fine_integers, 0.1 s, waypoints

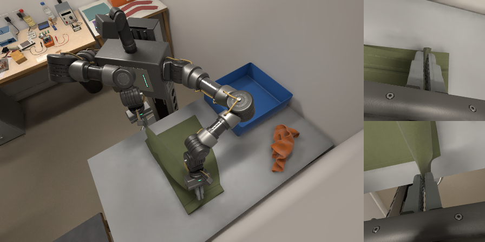R 346 138 233, 0 0 -100, 71 -70 0, 5. L 594 472 93, 57 23 -79, 60 -78 20, 5. Camera 738 509 996, -49 -21 -85, -26 96 -9
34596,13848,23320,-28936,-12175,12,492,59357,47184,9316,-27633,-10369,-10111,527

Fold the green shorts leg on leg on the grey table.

34639,13811,23284,-28892,-12282,51,334,59130,47343,9229,-27658,-10367,-10228,292
